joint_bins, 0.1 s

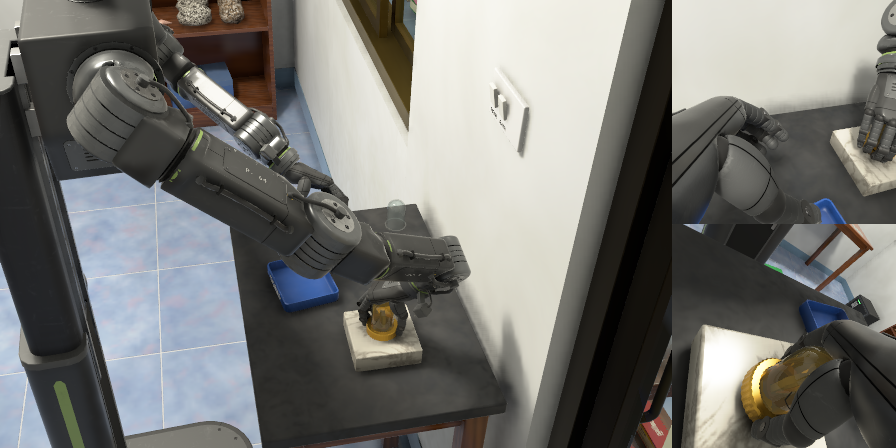R joints 50 15 -82 37 101 -78 -128, 456 -130 49, 0 0 -100, -78 63 0, 49, tips 13 9 105, 17 71 105, 3 71 105, -11 64 102, -23 67 92. L joints 10 48 -58 112 6 -26 90, 393 72 148, 0 -68 -73, -100 0 0, 62, tips 13 -2 105, 18 -76 105, 3 -77 105, -10 -77 102, -24 -79 90. Torso joints 920. Base. Camera 127 -1109 1088, 19 76 -62, 97 -24 0

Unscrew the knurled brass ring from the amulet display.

128 128 128 128 128 128 128 111 126 114 132 128 136 129 128 132 129 127 129 128 128 128 128 128 128 128 128 128 128 128 196 128 128 128 128 128 128 128 128 128 128 128 128 128 128 128 128 128 128 128
